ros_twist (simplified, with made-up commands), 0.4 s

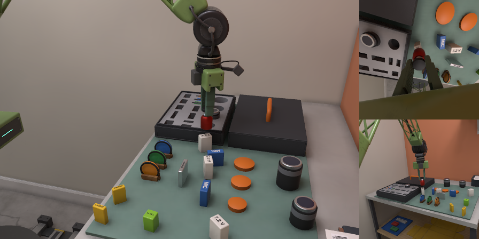R 869 118 953, -1 0 -100, 41 -91 0, 27. Base. Camera 940 -691 1332, -16 88 -44, 98 18 -1

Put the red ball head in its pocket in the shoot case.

twist: {linear: {x: 0.001, y: 0.174, z: -0.035}, angular: {x: 0.00, y: 0.00, z: 0.00}}
gripper: {position: 0.000}
cmd_vel: {linear: {x: 0.000, y: 0.000}, angular: {z: 0.000}}
